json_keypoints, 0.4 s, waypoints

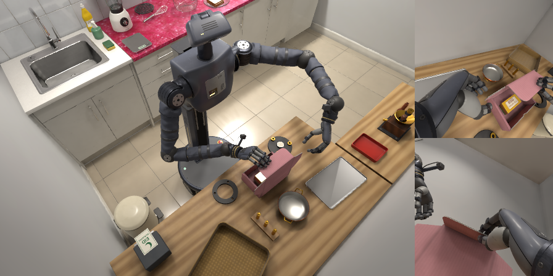R 546 -64 213, 96 24 -17, 18 0 98, 0, tips 15 39 124, 22 52 125, 4 52 125, -13 52 122, -28 52 109. L 613 139 213, -35 -64 -68, -93 31 19, 30, tips 15 -24 124, 21 -69 125, 4 -69 125, -13 -70 122, -28 -72 110. Base. Camera 826 -590 1220, -46 33 -82, 64 77 -5
{"right": {"points": [431.5, -92.8, 233.9, 544.4, -64.2, 203.3, 548.0, -64.1, 222.9], "thumb": [15.3, 39.2, 124.0], "index": [21.7, 52.1, 124.8], "middle": [4.2, 52.4, 124.6], "ring": [-12.7, 51.9, 122.5], "little": [-27.9, 52.0, 109.3]}, "left": {"points": [655.7, 215.5, 294.6, 590.2, 146.4, 217.5, 636.7, 130.9, 208.1], "thumb": [15.2, -24.4, 123.9], "index": [21.1, -69.3, 125.4], "middle": [3.9, -69.2, 125.2], "ring": [-12.7, -69.8, 121.6], "little": [-28.1, -72.3, 109.5]}, "base": [0.0, 0.0, 0.000]}

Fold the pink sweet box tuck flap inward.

{"right": {"points": [434.7, -92.6, 189.4, 550.8, -63.8, 174.8, 551.6, -64.0, 194.8], "thumb": [16.1, 56.5, 117.4], "index": [20.7, 44.6, 122.0], "middle": [4.5, 46.6, 121.9], "ring": [-11.5, 45.5, 119.5], "little": [-28.1, 51.1, 109.1]}, "left": {"points": [656.8, 215.4, 294.3, 591.4, 146.2, 217.1, 637.7, 130.8, 207.7], "thumb": [15.3, -24.3, 123.9], "index": [21.1, -69.3, 125.9], "middle": [3.9, -68.8, 125.0], "ring": [-12.8, -69.7, 121.7], "little": [-28.0, -71.9, 109.6]}, "base": [0.1, 0.0, 0.000]}
